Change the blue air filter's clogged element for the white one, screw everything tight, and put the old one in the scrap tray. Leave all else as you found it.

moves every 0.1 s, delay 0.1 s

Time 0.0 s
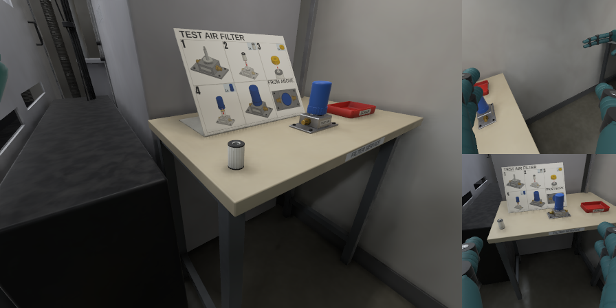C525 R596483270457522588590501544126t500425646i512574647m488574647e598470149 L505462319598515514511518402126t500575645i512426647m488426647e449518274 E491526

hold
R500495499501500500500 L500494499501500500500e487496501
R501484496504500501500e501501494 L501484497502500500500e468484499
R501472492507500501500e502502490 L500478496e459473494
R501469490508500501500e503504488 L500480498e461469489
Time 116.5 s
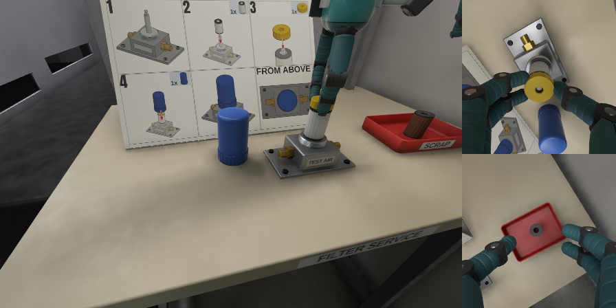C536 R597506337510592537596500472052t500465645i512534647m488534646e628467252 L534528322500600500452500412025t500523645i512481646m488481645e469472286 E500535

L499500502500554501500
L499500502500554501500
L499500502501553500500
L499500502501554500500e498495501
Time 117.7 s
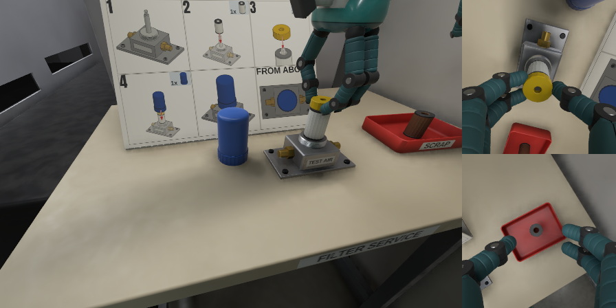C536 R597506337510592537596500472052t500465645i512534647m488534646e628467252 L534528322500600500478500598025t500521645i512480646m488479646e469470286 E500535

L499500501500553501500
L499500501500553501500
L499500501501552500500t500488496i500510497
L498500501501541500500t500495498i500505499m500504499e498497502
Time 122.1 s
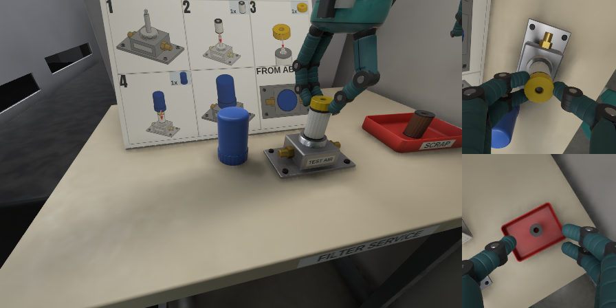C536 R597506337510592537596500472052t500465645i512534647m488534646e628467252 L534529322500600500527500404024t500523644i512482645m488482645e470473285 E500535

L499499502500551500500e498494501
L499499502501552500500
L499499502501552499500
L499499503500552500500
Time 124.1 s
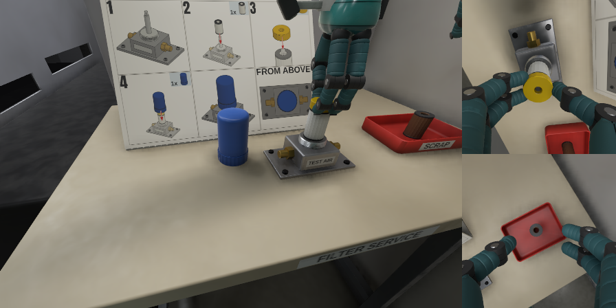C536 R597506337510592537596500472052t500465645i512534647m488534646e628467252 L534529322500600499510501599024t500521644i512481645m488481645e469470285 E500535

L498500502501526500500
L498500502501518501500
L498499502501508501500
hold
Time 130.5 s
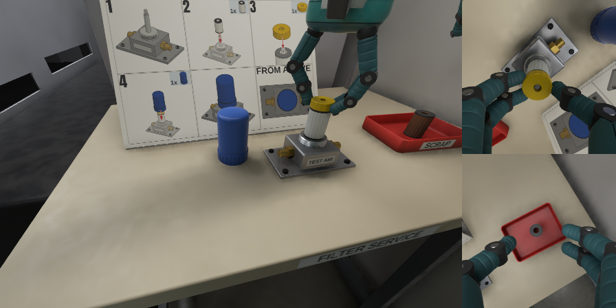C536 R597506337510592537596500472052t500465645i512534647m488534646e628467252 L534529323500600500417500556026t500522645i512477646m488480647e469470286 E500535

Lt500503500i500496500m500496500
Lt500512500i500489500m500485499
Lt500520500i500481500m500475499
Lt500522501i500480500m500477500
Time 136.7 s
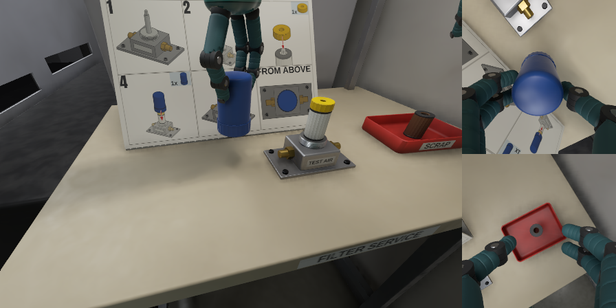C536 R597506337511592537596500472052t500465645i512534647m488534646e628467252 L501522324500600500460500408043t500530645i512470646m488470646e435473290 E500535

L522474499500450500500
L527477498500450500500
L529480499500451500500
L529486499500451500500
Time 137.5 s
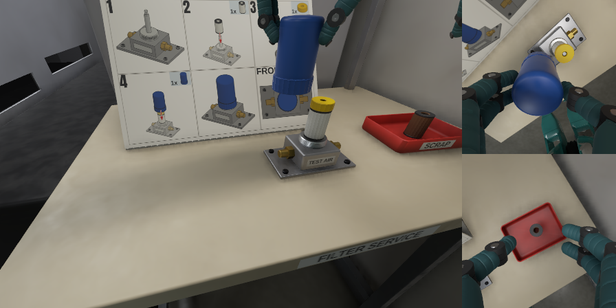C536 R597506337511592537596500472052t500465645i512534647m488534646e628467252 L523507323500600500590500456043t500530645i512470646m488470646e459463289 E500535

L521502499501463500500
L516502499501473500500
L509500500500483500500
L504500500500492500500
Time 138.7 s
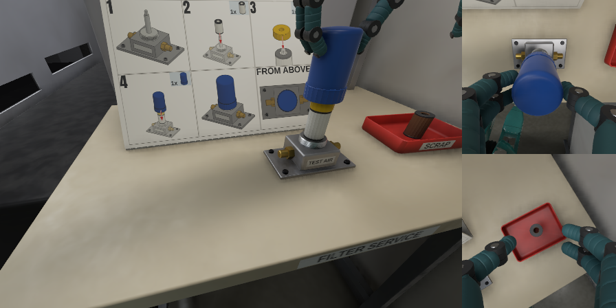C536 R597506337510592537596500472052t500465645i512534647m488534646e628467252 L534510322500600500599500517043t500530645i512470646m488470646e471463285 E500535

L501518499
L501520500
L500521500
L500519500
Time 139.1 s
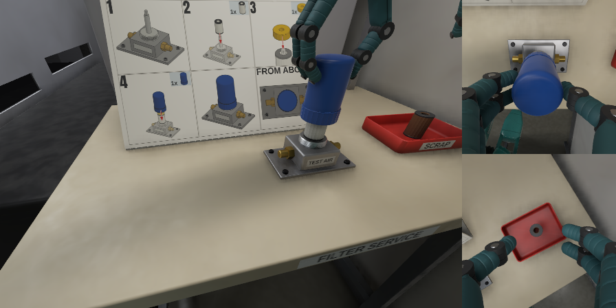C536 R597506337510592537596500472052t500465645i512534647m488534646e628467252 L534519322499600500599501517043t500530645i512470646m488470646e470468285 E500535

L500516500
L500512500
L500508500
L500504500
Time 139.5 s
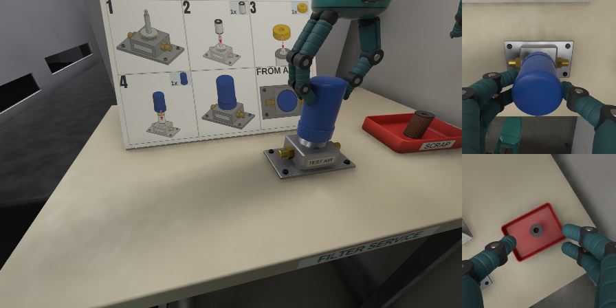C536 R597506337510592537596500472052t500465645i512534647m488534646e628467252 L534526322499600500599501517043t500530645i512470646m488470646e470472285 E500535

L500502500
hold
hold
L499502500500522499500e496498502
L498502500500545499500
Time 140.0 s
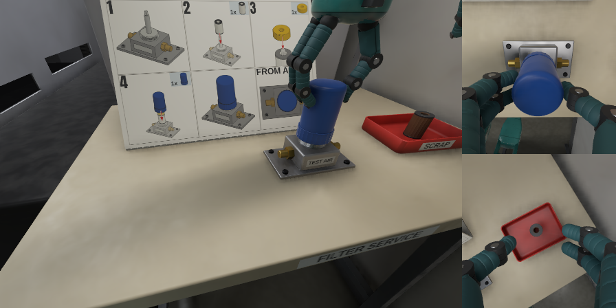C536 R597506337510592537596500472052t500465645i512534647m488534646e628467252 L534526322499600500599501512043t500530645i512470646m488470646e470473285 E500535

L498502500500553500500
L498502500500554500500
L498502501500553500500
L497502501500553500500e497497502
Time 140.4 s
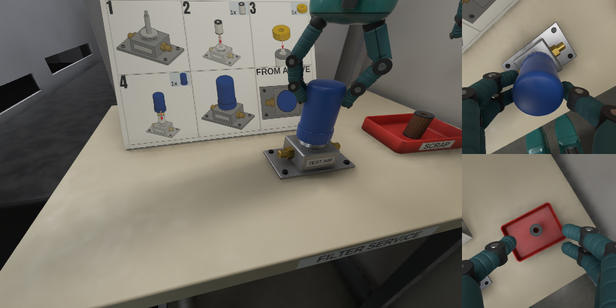C536 R597506337510592537596500472052t500465645i512534647m488534646e628467252 L534526322500600500584500446043t500530645i512470646m488470646e469472285 E500535

L497502501500554500500
L497502502500554500500
L497502502500554500500
L497502502500554500500
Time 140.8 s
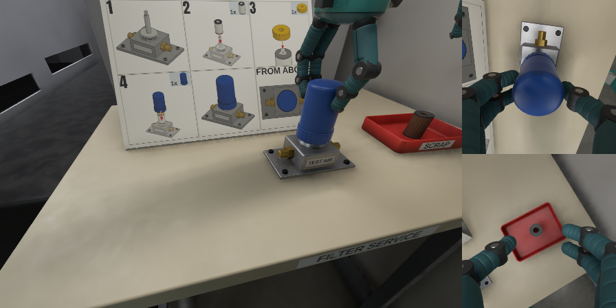C536 R597506337510592537596500472052t500465645i512534647m488534646e628467252 L534526322500600500509500400043t500531645i512470646m488471646e468471286 E500535

L498502503500554501500e499496501
L498502503501553501500
L498502503500553500500
L498502503500554500500
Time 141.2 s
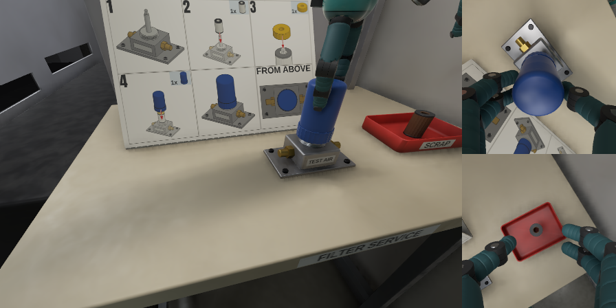C536 R597506337510592537596500472052t500465645i512534647m488534646e628467252 L534526322500600500442500419043t500531645i512470646m488471646e468470286 E500535

L499502503500554500500
L499502504501553501500e502496498
L499502503501554501500e502495498
L500502503500553500500
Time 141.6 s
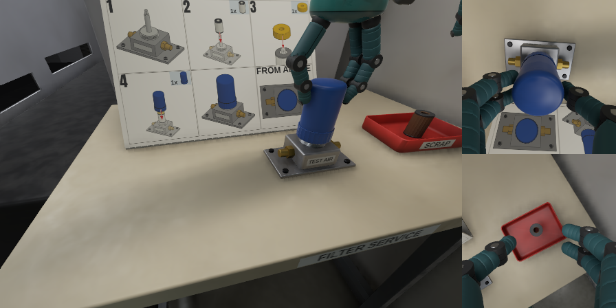C536 R597506337510592537596500472052t500465645i512534647m488534646e628467252 L534526322500600500401500487043t500530645i512470646m488471646e469469286 E500535

L500502503500553500500
L500502503501553500500
L501502503501554500500
L501502502500554500500e502497500
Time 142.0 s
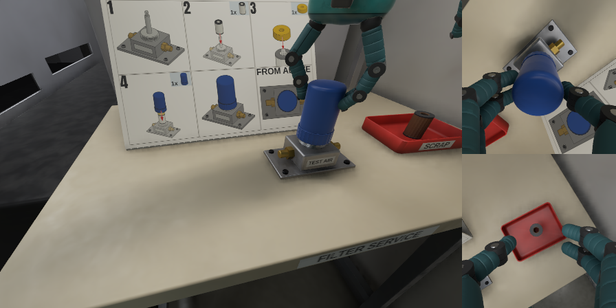C536 R597506337511592537596500472052t500465645i512534647m488534646e628467252 L534527323500600500422500562043t500530645i512470646m488470646e469469286 E500535

L501502502501554500500
L501502502501553500500
L501502501501554500500
L501502501501554500500
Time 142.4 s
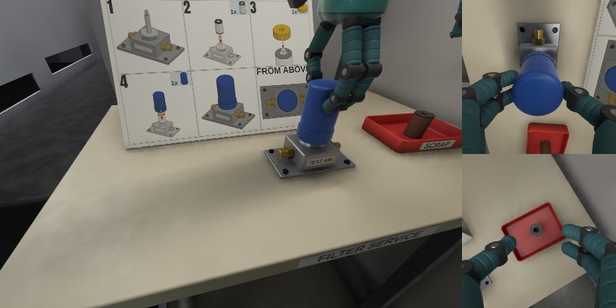C536 R597506337511592537596500472052t500465645i512534647m488534646e628467252 L534526323500600500492500600043t500530645i512469646m488470646e470468286 E500535

L500502500500554500500
L500503500500551500500t500481495i500515497m500515497e500497500
L500503500501537500500t500493498i500505499m500505499
L500502500501521500500t500501500i500499500m500499500
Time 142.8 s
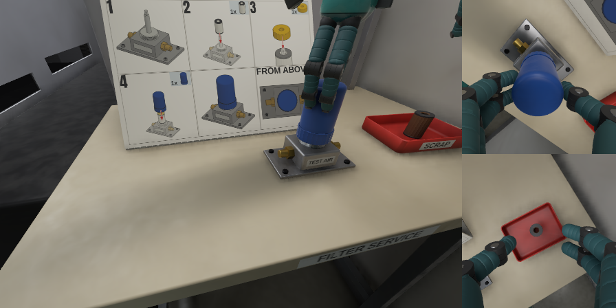C536 R597506337510592537596500472052t500465645i512534647m488534646e628467252 L534526322500600499565500576043t500530645i512470646m488470646e470468286 E500535

L500503500500509500500t500502500i500498500m500498500
L500502501500503500500t500503500i500497500m500497500
Lt500504500i500496500m500496500
L500500500t500506500i500495500m500494500
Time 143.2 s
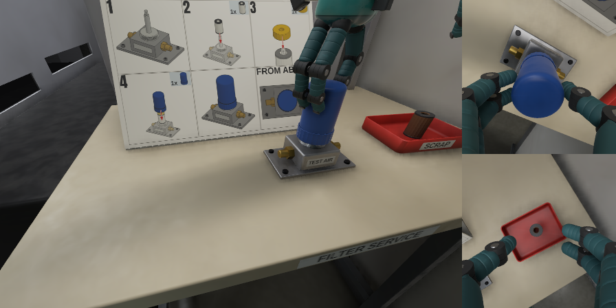C536 R597506337510592537596500472052t500465645i512534647m488534646e628467252 L534527322500600500579500562049t500533645i512467646m488467646e470468285 E500535

Lm500496500
Li500498500
L500500500500488500500t500501500
L500500500500466500500
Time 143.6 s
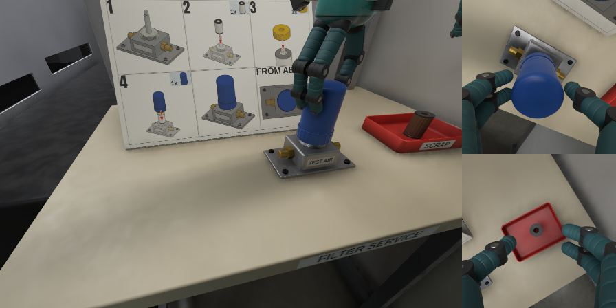C536 R597506337510592537596500472052t500465645i512534647m488534646e628467252 L534527322500600500577500564059t500539645i512463646m488463646e469468286 E500535

L500500500500451500500
L500500500500447500500
L500500500500446500500e500499500
L500500500499445500500
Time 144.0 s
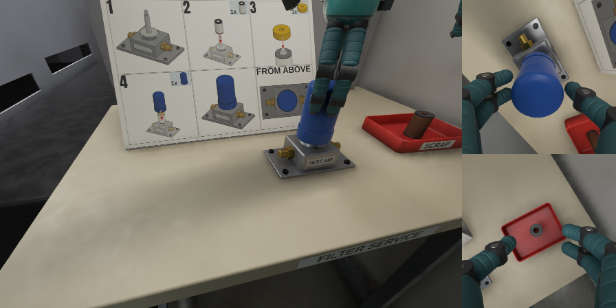C536 R597506337510592537596500472052t500465645i512534647m488534646e628467252 L534527322500600500515500599059t500539645i512463646m488463646e469468285 E500535

L499500500500446500500
L499500500500446500500
L500500500500445500500
L500500500500446500500e500499500
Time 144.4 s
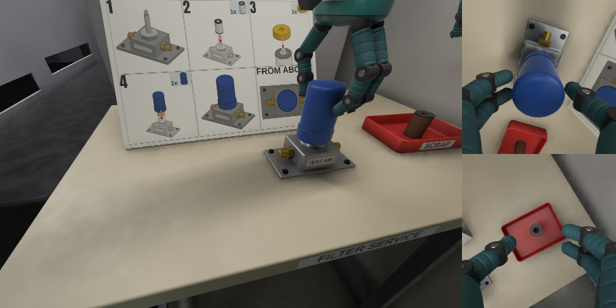C536 R597506337510592537596500472052t500465645i512534647m488534646e628467252 L534527322500600500446500584059t500539645i512463646m488463646e469469286 E500535

L500500500500446500500
L499500501500445500500
L500500500500445499500
L500500500500446499500e499500500
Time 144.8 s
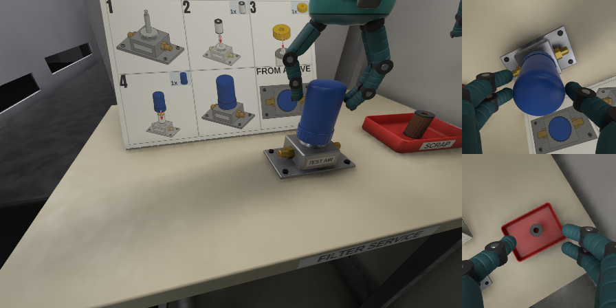C536 R597506337510592537596500472052t500465645i512534647m488534646e628467252 L534527322499600500401499516059t500539645i512463646m488463646e469469285 E500535

L499500500499446500500
L499499500499445500500
L500501500500445500500
L500500500500446500500e499500501
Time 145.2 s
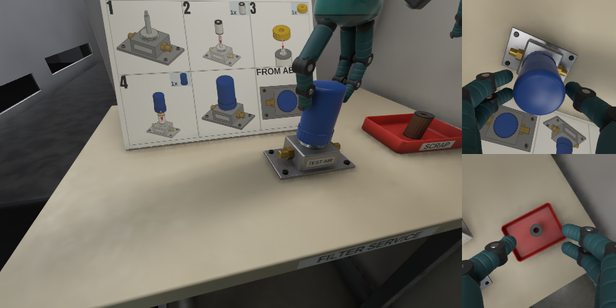C536 R597506337510592537596500472052t500465645i512534647m488534646e628467252 L534527322500600500422500438059t500539645i512463646m488463646e469470285 E500535

L500500500500446500500
L500499501500446500500
L500499500500446500500t500497500i500502500m500502500
L500500500500446500500t500491499i500507499m500507499
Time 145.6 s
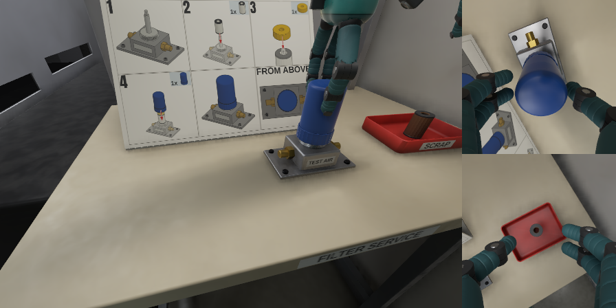C536 R597506337510592537596500472052t500465645i512534647m488534646e628467252 L534527323500600500493500400059t500539645i512463646m488463646e469470285 E500535

L500501500500446500500t500495500i500505500m500505500e499500501
L500500500500445500500t500501500i500505500m500505500
L499499501500458500500t500502500i500504500m500504500
L499500501500480500500t500501500i500504500m500504500
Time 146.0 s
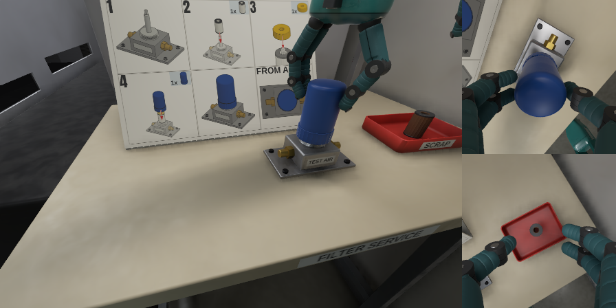C536 R597506337510592537596500472052t500465645i512534647m488534646e628467252 L534526322500600500574500433051t500536645i512469646m488469646e469471286 E500535

Lt500492499i500504500m500504500
Lt500482497i500509498m500509498
L500500500t500474493i500515496m500515496
L500500500500513500500i500515496m500516496
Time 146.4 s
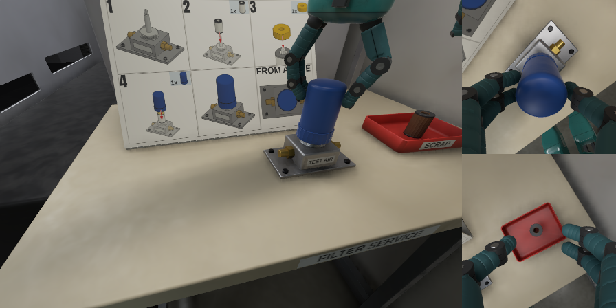C536 R597506337510592537596500472052t500465645i512534647m488534646e628467252 L534526322500600500581500441046t500534645i512472646m488471646e469471286 E500535

L499500501500534500500t500475492i500518495m500519495
L499500501500548500500
L499500501500553500500
L499500501500555500500e498495500
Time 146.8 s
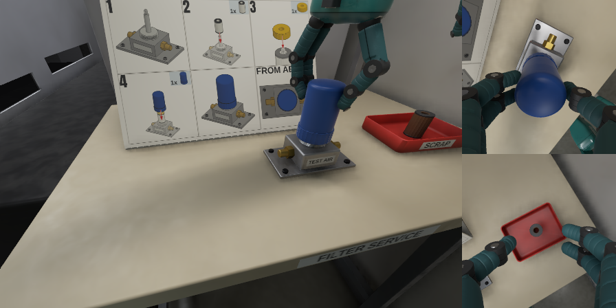C536 R597506337510592537596500472052t500465645i512534647m488534646e628467252 L534526322500600500548500412044t500533645i512473646m488472646e469471285 E500535

L498500501501554500500
L498500501501554500500
L498500501500554500500
L498500501500554501500
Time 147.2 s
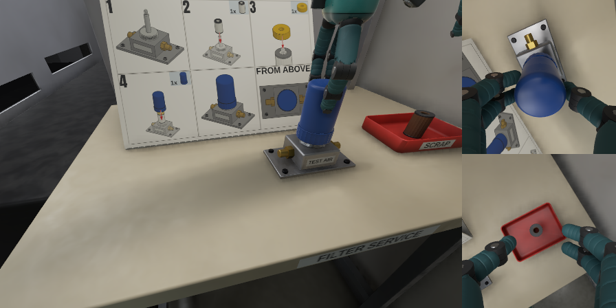C536 R597506337510592537596500472052t500465645i512534647m488534646e628467252 L534526322500600500459500409044t500533645i512473646m488472646e469470286 E500535

L498500502500553501500
L497500502500554500500e499495500
L497500502501554500500
L497500502501555500500
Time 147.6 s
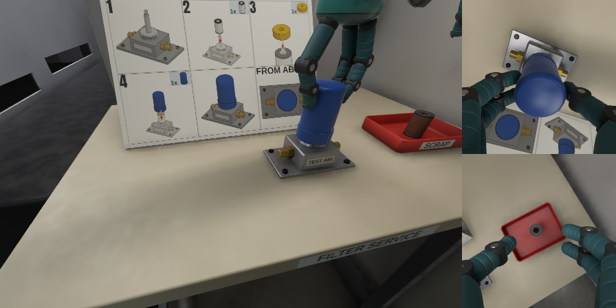C536 R597506337510592537596500472052t500465645i512534647m488534646e628467252 L534526322500600500410500457044t500533645i512472646m488472646e469469286 E500535

L498500503500554501500
L498500503500553501500
L498500503501554500500
L498500503501554500500e498496502
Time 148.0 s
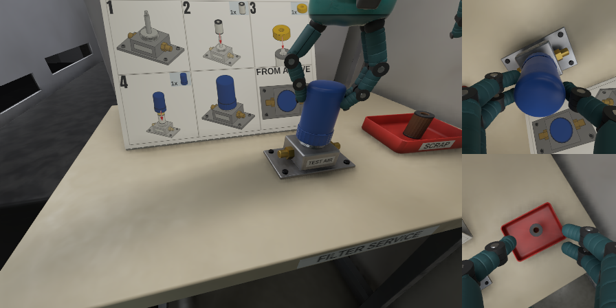C536 R597506337510592537596500472052t500465645i512534647m488534646e628467252 L534527322500600499411500546044t500532645i512472646m488471646e469470286 E500535

L498500503501554500500
L499500503501554500500
L499500503501554501500
L499500502501554501500
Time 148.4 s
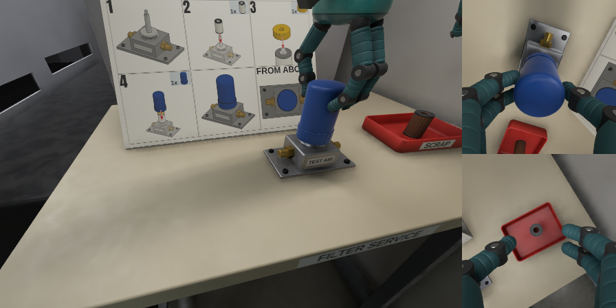C536 R597506337510592537596500472052t500465645i512534647m488534646e628467252 L534527322500600500463501593044t500532645i512472646m488471646e468468286 E500535

L499500502501554500500e500496500
L499500502501554500500
L499500502501554500500
L499500502500545500500t500488498i500510498m500511498
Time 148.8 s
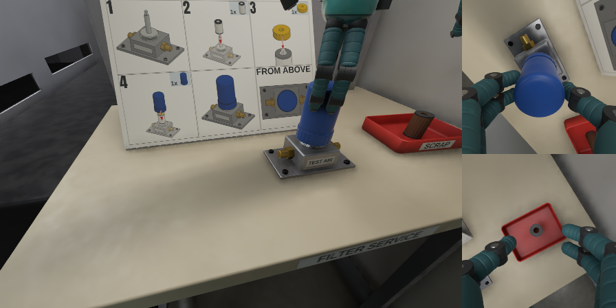C536 R597506337510592537596500472052t500465645i512534647m488534646e628467252 L534527322500600500552500586044t500532645i512472646m488471646e469468286 E500535

L500500502501529500500t500499500i500500501m500500501
L500500502501515500500t500501500i500498500m500498500
Lt500502500i500497500m500498500
Lt500503499i500497499m500497499
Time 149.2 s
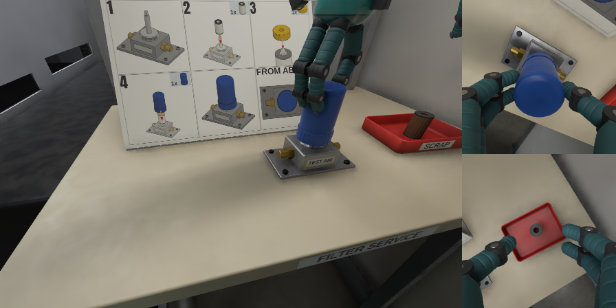C536 R597506337510592537596500472052t500465645i512534647m488534646e628467252 L534527322500600500579500561047t500534645i512470647m488469647e469468286 E500535

Lt500506500i500494500m500494500
Lt500504500i500494500m500494499
L500500499500496500500m500496500
L500500500500477500500m500499500
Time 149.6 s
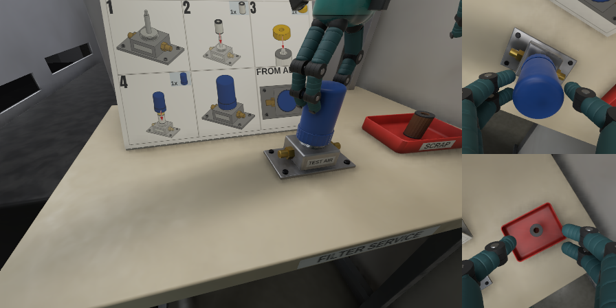C536 R597506337510592537596500472052t500465645i512534647m488534646e628467252 L534527323500600500579500561058t500539645i512464647m488463646e469468285 E500535

L500500500500458500500e499498501
L500500500500451500500
L500500500500450500500
L500500500500449500500
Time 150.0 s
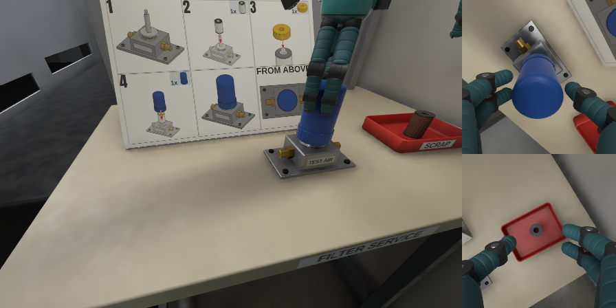C536 R597506337510592537596500472052t500465645i512534647m488534646e628467252 L534527323500600500539500592059t500539645i512463646m488462647e469468286 E500535

L500500500500449500500
L500500500500449500500e499499500
L500500499500450500500
L500499500500449500500
